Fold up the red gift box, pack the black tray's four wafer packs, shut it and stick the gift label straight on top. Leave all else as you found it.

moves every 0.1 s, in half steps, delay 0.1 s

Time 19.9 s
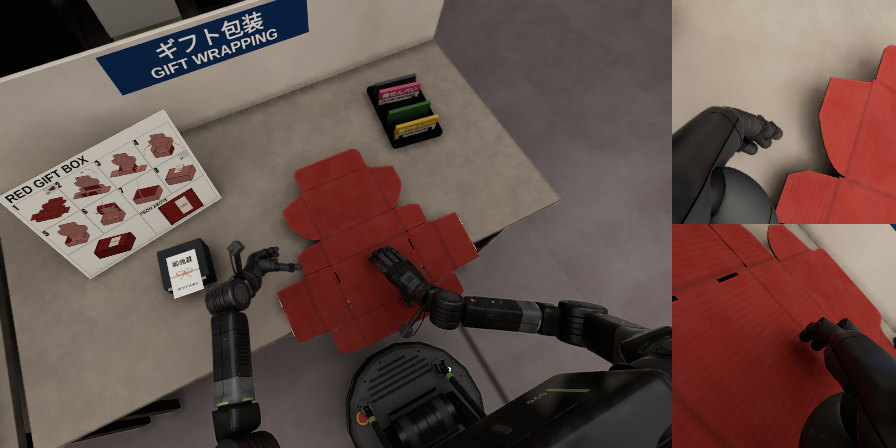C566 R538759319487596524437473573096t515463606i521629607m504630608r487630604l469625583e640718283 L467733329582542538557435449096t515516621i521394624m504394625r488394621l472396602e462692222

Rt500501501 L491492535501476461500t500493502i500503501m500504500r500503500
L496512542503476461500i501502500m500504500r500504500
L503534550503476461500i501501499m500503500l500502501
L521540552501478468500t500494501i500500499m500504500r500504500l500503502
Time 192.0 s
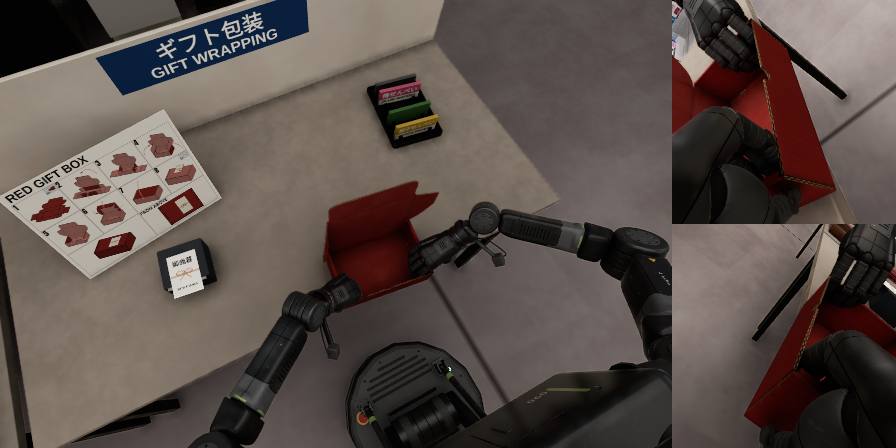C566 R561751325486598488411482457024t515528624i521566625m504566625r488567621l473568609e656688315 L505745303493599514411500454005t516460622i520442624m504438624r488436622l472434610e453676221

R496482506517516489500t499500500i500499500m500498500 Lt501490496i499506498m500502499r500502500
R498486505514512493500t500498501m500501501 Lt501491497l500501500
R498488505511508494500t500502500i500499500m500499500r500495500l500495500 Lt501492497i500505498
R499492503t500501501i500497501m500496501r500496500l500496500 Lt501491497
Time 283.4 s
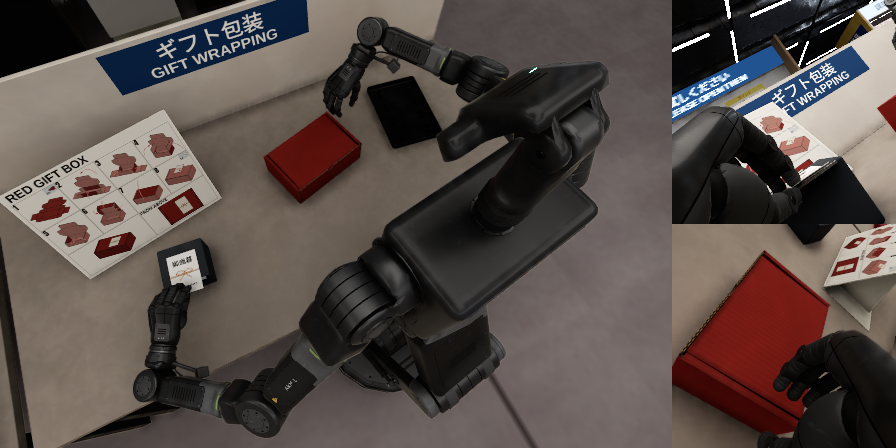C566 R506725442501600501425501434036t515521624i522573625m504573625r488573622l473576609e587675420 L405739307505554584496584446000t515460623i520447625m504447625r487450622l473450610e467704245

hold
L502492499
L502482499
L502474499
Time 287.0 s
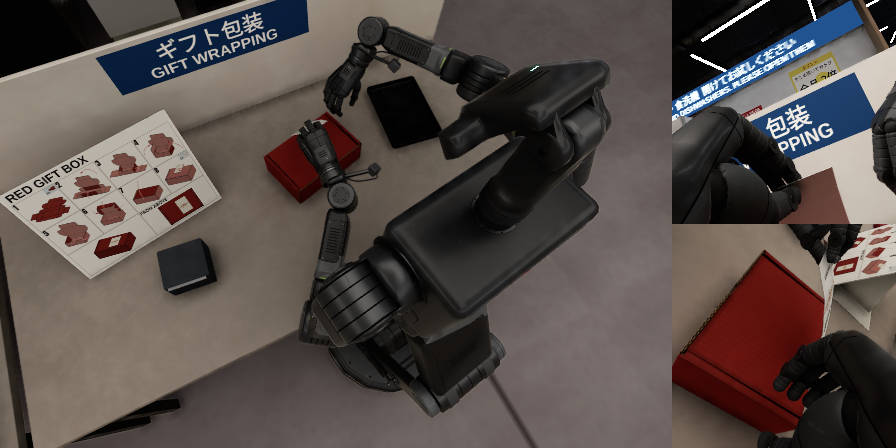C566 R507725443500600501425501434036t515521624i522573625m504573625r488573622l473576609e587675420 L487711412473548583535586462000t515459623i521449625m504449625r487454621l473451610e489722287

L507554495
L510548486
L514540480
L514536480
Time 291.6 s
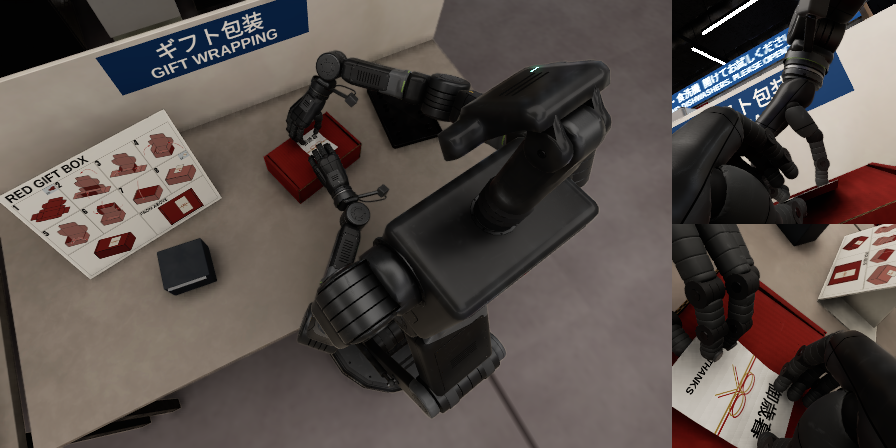C566 R479736425500600500423500436036t515521624i521573625m504572625r488573622l473576609e565679411 L494732406473549583536585462019t515472624i521438625m504438625r488442621l472439609e492723282

L546502456491504503500t500496501i500499500e514500461
L551506452486504503500e517500458
L553510451482506504500
L542528464476508504500
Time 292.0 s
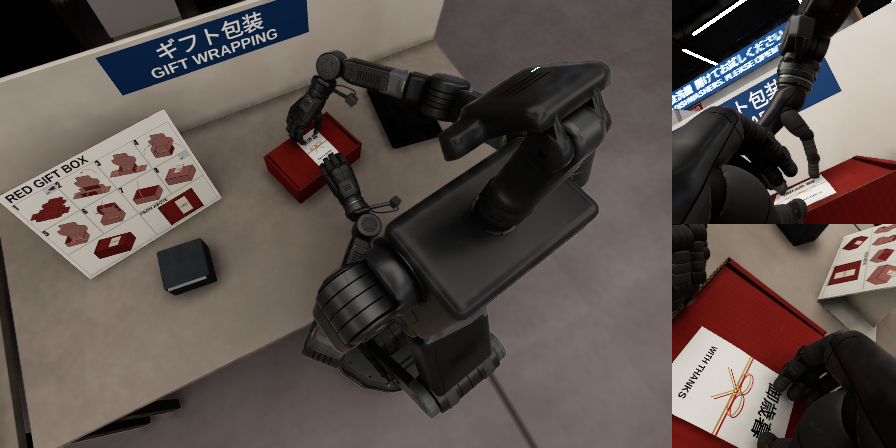C566 R479736425500600500423500436037t515521624i521573626m504573625r488573622l473576609e565678411 L503733397474553580534583456019t515471625i521437625m504437625r487436622l472434609e495723274

Rm500502501 L520552484470508506500
L501564504470508506500
L491562512474508505500
R507510495 L485544516482506504500
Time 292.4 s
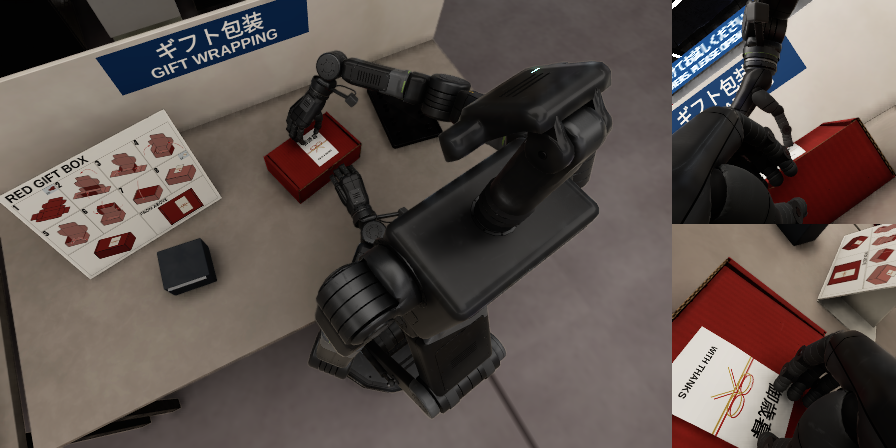C566 R479736425500600501423500436037t515521624i521573626m504573625r488573622l473576609e565679411 L508745393476568569527573437018t515470625i521436625m504437625r487436622l472434609e498723271

R512510487i500502500 L481518519
R520510480502500499500 L485504516
R525512474 L494500506499500498500
R527510475
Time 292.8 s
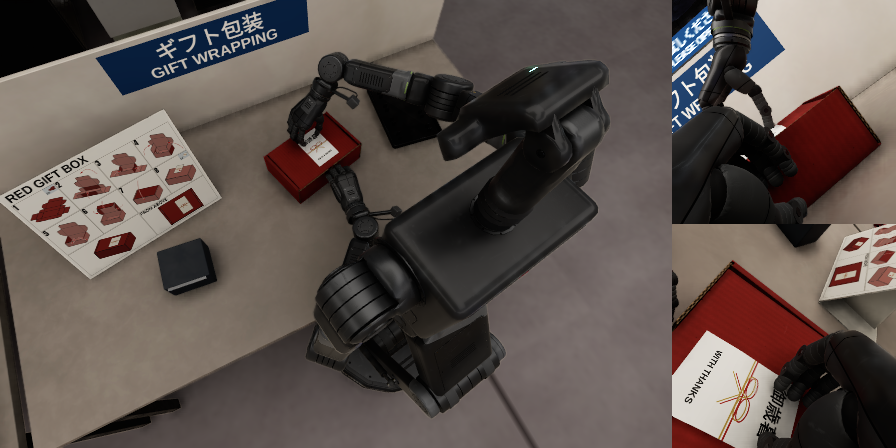C566 R481736423499600501423500436037t515521624i521574625m504573625r488573622l473576609e568680412 L505749396476572565524570433018t515470625i521436625m504437625r487436622l472434609e497723274

R527510475503500497500i501500500 Lr500499500
R527512475
R525512476501498497500
R525512476502498499500i500499500
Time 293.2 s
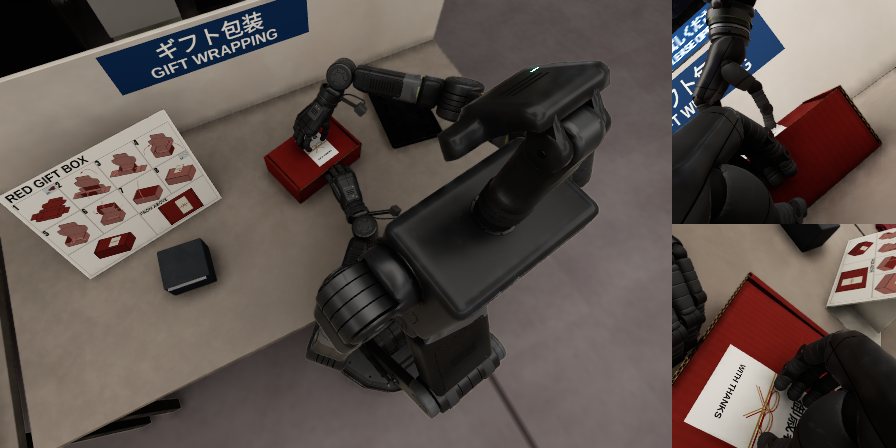C566 R485736418498600503423500436038t515521624i521574625m504573625r488573622l473576609e576683413 L505749396476572565525570433018t515470625i521436625m504437625r487437622l472434609e496723274

R525512474
R527512473 Lr500499500
R527512473501500497500i501499501
R527512475e529504504 Lr500499500
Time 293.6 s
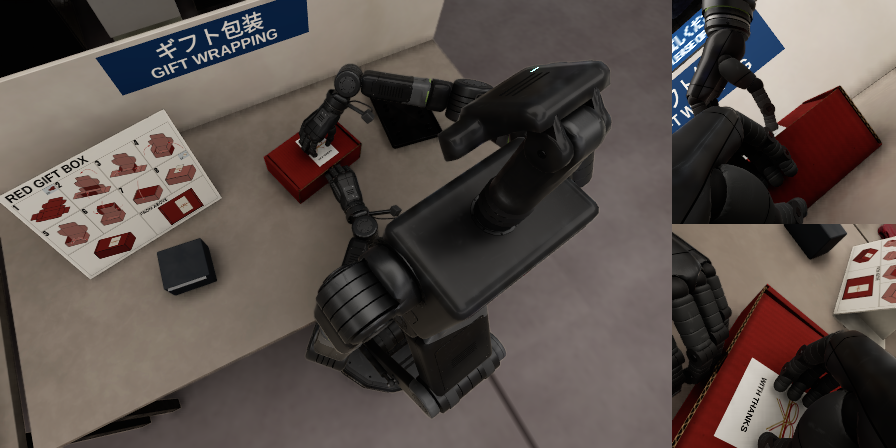C566 R489736413497600503423500436037t514521624i521573625m504573625r488573622l473576609e582685413 L505749396476572565525570433018t515470625i521436625m504437625r487437622l472434609e496723274

R525512476501498497500
R525512476m501500500
R524512477501500497500i501502500 Lr500499500
R519512482
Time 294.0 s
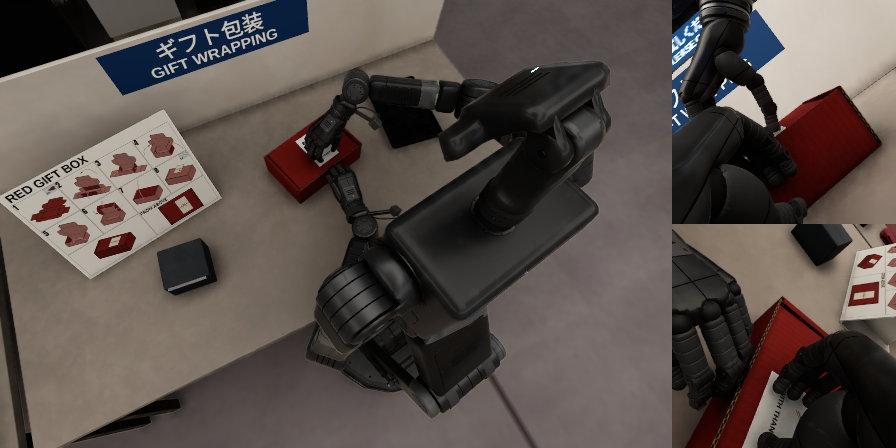C566 R493736409496600504423500436036t515521624i521571626m504574626r488573622l473576609e587686414 L505749396476572565525570433018t515470625i521436625m504437625r488436622l472434609e496723274

Rm499500500
R507510495501498497500 Lr500499500
R506510498i500502500
hold
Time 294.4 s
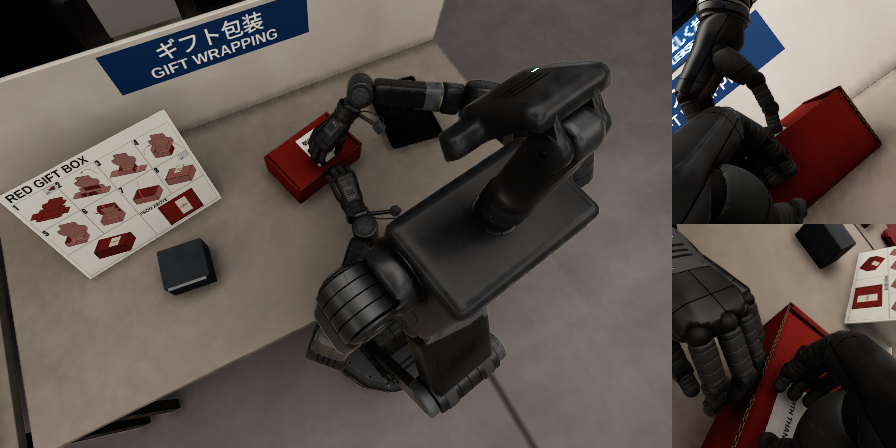C566 R495737407496600505423500436036t514521624i521572625m504573625r488573622l473576609e590686414 L505749396476572565525570433018t515470625i521436625m504437625r488436621l472434609e496723274

Ri500502501
Rt501499501i500502501 L498500501
L496500501r500499500
Rm501500500
Rt501499500
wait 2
R503494501 Lr499498501
R505476507t501497500i500505500m500502500r500502500l500502500 L499498498t500502500i500498500m500498500r499496501l500498500
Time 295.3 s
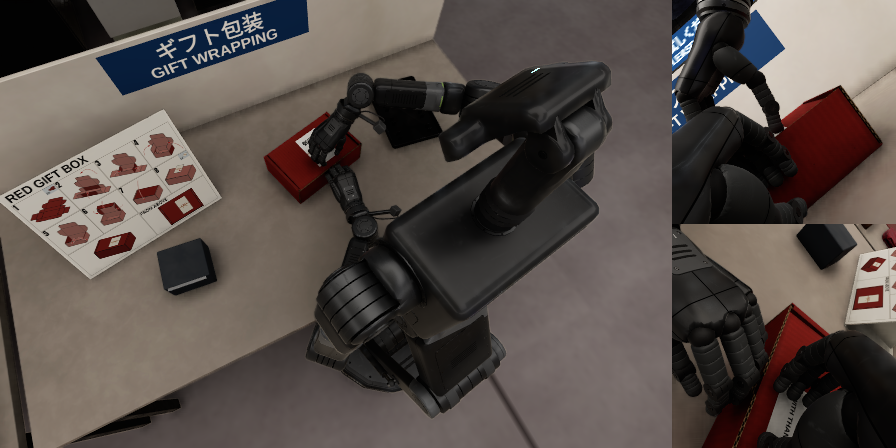C566 R496737407496600505423500436037t515521625i521572626m505573625r488573622l473576609e590686414 L505749396476572565525570433018t515470625i521436625m504437625r488436621l472434609e496723274

R523456522t500497500 L507494489
R551446537i500501500r500502500 L515488476m500498500r500496501l500498500
R580450550t499497500i500501500m499503500r500503500l499503500 L508474457t500504500i500497500m500496500r500496500l500496500
R595456557 L492458443t500502500i500498500m500498500r500499500l500498500
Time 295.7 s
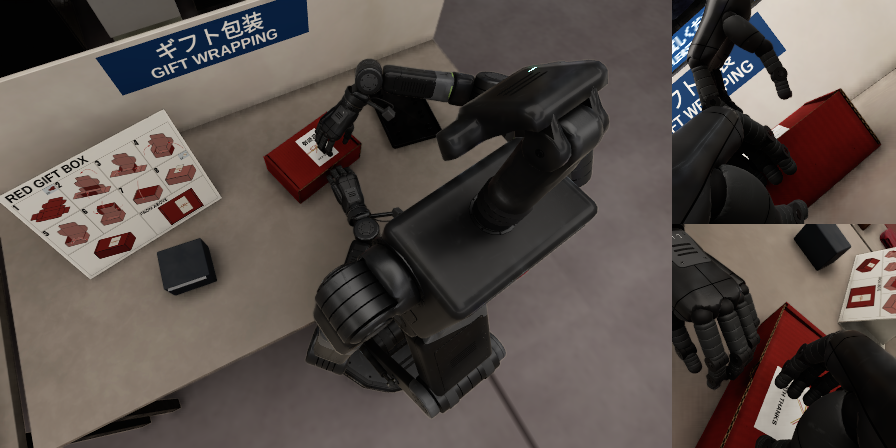C566 R503728412497600505423501436043t516518625i521576626m504575625r488575622l473578609e595683416 L506747393476572565525569433023t515472625i521434625m504435625r487432622l472432609e497723272

R595462557 L471448438t500505500i500495500m500495500r500497499l500495500
R582468551e570470505 L459446438t500502500i500498500m501498500r500499500l500499500
R560476538e550474503 L452448438t500505500i500495500m501495500r500496500l500495500
R538484524 L454450442
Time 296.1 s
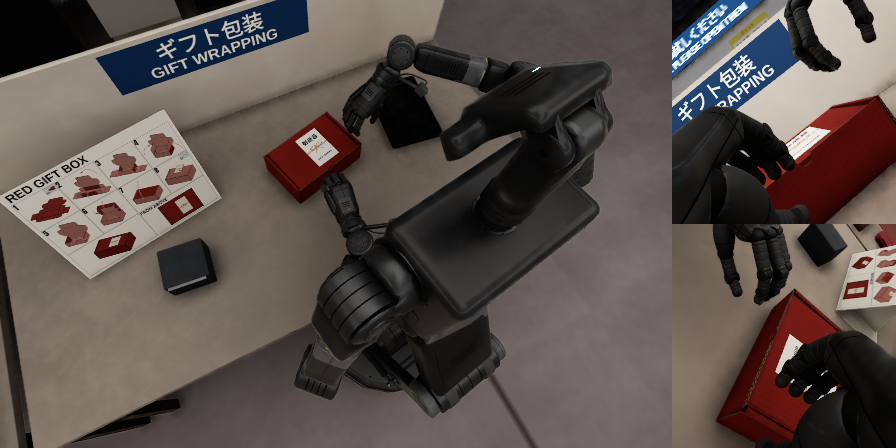C566 R522721424497600505423501436046t515516625i521577626m504577625r488577622l472580609e611677418 L500737380476572565525570432031t515476625i521430625m504430625r487429622l472428610e491720259

R517492513 L465460455m500497500
L477472470
L486486486
L496496495
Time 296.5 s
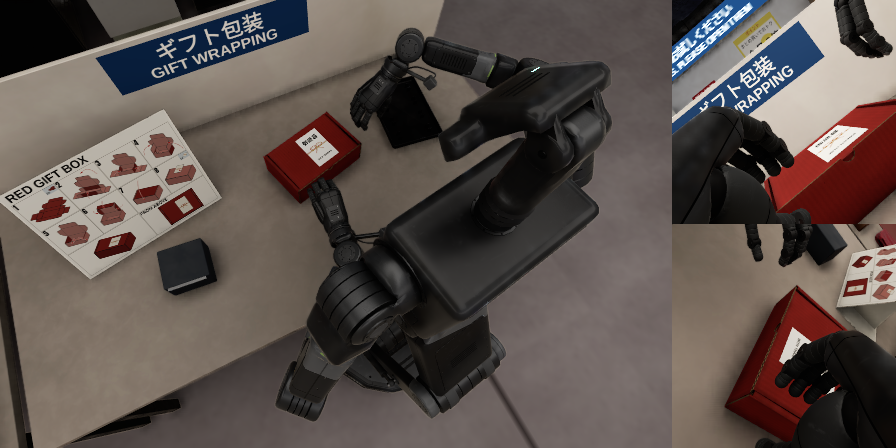C566 R525719426497600505423501436046t515516625i521577626m504577625r488577622l472580609e616675419 L494729371476572565525570433038t515479625i521427625m504427625r487427622l472424610e483714250

hold
L500498500
hold
hold
hold
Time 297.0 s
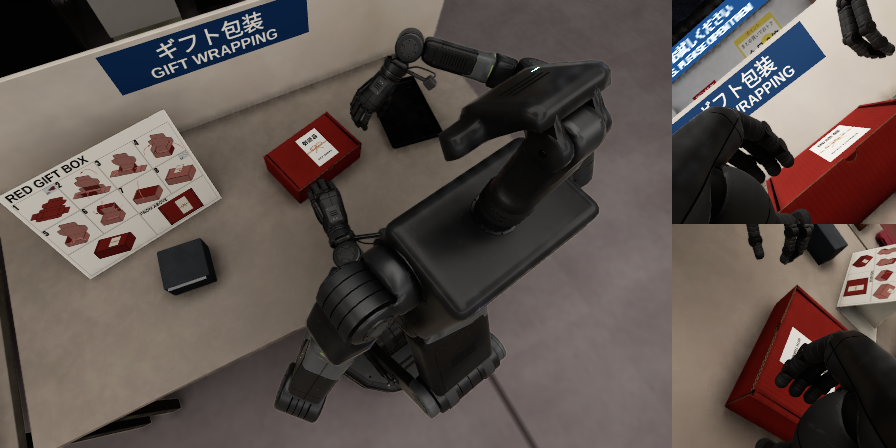C566 R525719426497600505423501436046t515516625i521577626m504577625r488577622l472580609e616675419 L494729371476572565525570433038t515479625i521427625m504427625r487427622l472424610e482714249

R497500497
hold
hold
R500498500
hold
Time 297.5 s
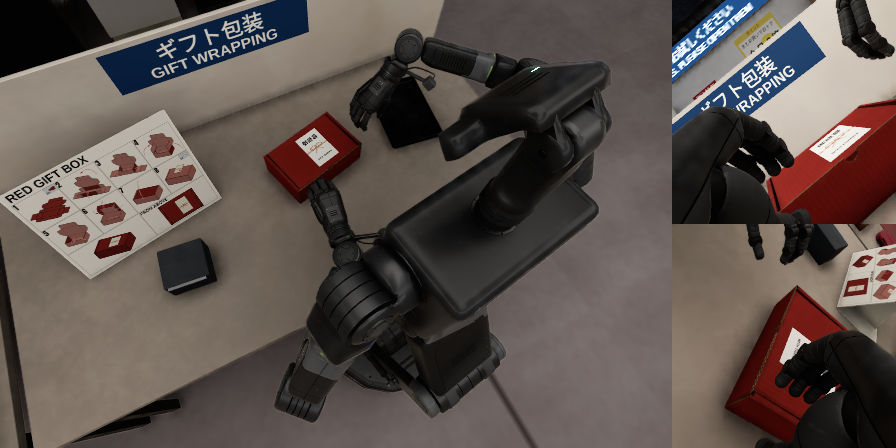C566 R525720426497600505423501436046t515516625i521577626m504577625r488577622l472580609e615675419 L494729371476572565525570433038t515479625i521427625m504427625r487427622l473424610e482714249

hold
hold
hold
hold
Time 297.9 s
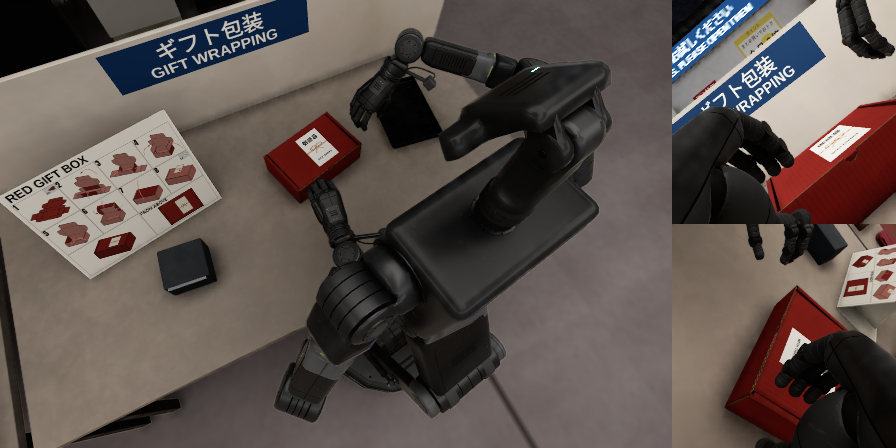C566 R525719426497600505423501436046t515516625i521577626m504577625r488577622l472580609e615675419 L494729371476572565525570433038t515479625i521427625m504427625r487427622l472424610e482714249

hold
hold
hold
hold
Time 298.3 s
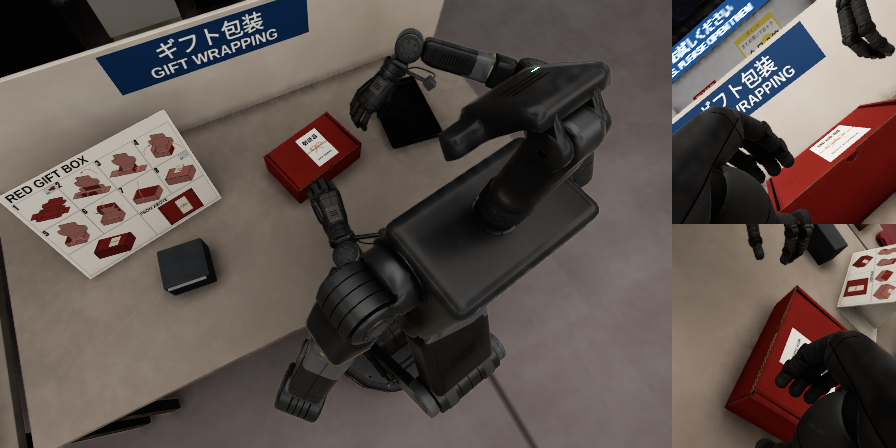C566 R525719426497600505423501436046t515516625i521577626m504577625r488577622l472580609e615675419 L494729371476572565525570433038t515479625i521427625m504427625r487427622l473424610e482714249

done
